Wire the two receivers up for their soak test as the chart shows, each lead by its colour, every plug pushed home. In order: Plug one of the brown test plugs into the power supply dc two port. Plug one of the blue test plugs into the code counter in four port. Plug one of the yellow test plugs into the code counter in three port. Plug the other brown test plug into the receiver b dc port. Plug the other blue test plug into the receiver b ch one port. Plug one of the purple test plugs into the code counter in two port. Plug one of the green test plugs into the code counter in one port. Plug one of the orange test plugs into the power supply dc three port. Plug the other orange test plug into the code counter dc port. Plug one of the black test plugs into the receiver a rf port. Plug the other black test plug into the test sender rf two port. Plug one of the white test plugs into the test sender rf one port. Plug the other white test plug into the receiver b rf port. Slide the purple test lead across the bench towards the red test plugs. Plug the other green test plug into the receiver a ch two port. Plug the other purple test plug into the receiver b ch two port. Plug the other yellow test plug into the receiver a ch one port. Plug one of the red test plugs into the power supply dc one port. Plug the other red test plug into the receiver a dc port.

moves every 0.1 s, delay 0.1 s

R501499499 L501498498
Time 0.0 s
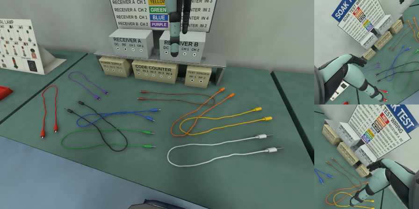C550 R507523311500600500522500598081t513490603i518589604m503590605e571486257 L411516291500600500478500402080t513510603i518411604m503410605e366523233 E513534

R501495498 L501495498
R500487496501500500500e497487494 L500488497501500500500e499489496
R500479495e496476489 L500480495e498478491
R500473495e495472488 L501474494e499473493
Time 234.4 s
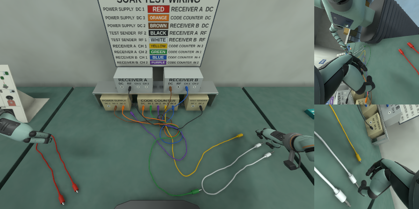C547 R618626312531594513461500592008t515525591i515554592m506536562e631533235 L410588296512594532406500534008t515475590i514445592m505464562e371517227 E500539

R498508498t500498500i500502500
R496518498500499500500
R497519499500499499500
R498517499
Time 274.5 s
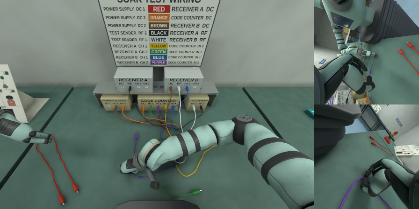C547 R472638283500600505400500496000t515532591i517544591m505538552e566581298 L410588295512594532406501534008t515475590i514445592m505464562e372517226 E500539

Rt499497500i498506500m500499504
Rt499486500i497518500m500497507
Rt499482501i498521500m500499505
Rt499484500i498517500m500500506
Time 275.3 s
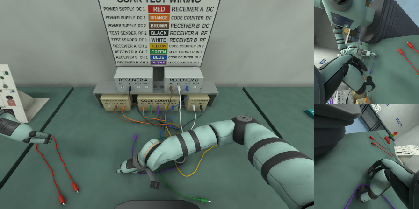C547 R472638283500600505400500496025t513514591i513566591m505537562e566581299 L410588295512594532406501534008t515475590i514445592m505464562e372517226 E500539

hold
hold
hold
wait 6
R501496499
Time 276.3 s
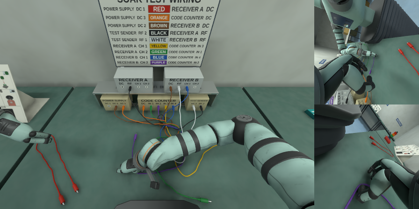C547 R472638283500600505400500496025t514513591i513566591m505537562e566581299 L410588295512594532406501534008t515475590i514445592m505464562e372517226 E500539

R501490499
R501483499
R501478499
R500479499
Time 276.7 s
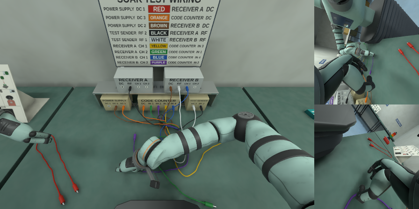C547 R472633283500600505400500497025t514513591i513566591m505537562e566578300 L410588295512594532406501534008t515475590i514445592m505464562e372517226 E500539

R500485499
R501491499
R501495499
hold
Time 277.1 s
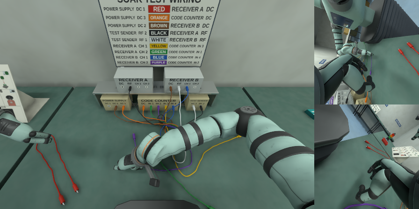C547 R472628283500600505400500497025t514513591i513566591m505537562e566574301 L410588295512594532406501534008t515475590i514445592m505464562e372517226 E500539

hold
hold
R503489499t500505500i500494500
R507478500t501511500i501489500
R520474501501498500500t500503500i500498500
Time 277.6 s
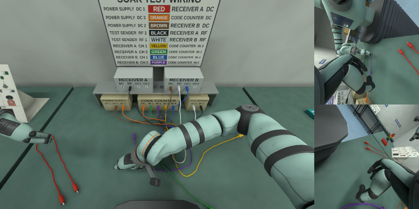C547 R473624283500600505400500496022t514515591i513563592m505537562e566572302 L410588295512594532406501534008t515475590i514445592m505464562e372517226 E500539

R534474502503497500500t500503499i500498499m500500498
R543477503503497501500t500498500i501497500m499500500
R547479503503496500500t501505500i501495500m499500500
R548481503504496500500t500502500m500500501
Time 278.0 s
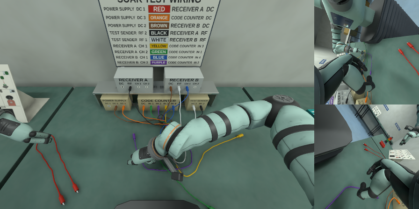C547 R486615285499600509400500493016t514519590i514559591m505537561e580563301 L411588295512594532406501534008t515475590i514445592m505464562e372517226 E500539

R548481503503496500500t500503500i500497500
R548481503503496500500t500502500
R545482504503496500500t500499500i500499500
R535487502502497499500t500502499i500497499m500500499
